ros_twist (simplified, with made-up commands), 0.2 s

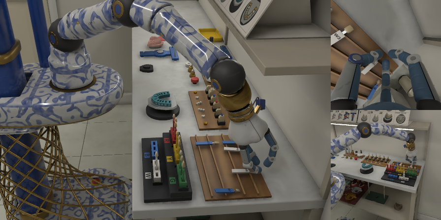R 575 -479 40, 39 -7 -92, 30 -93 20, 15, tips 0 -16 146, 13 7 147, -14 8 147. Base. Camera 284 -1126 596, 8 85 -52, 100 -9 0

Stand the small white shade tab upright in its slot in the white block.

twist: {linear: {x: -0.001, y: 0.001, z: -0.007}, angular: {x: 0.01, y: 0.08, z: 0.06}}
gripper: {position: 0.015}
thumb: {thumb_x: 0.000, thumb_y: 0.000, thumb_z: 0.000}
index: {index_x: 0.000, index_y: 0.000, index_z: 0.000}
middle: {middle_x: 0.000, middle_y: 0.000, middle_z: 0.000}
cmd_vel: {linear: {x: 0.000, y: 0.000}, angular: {z: 0.00}}
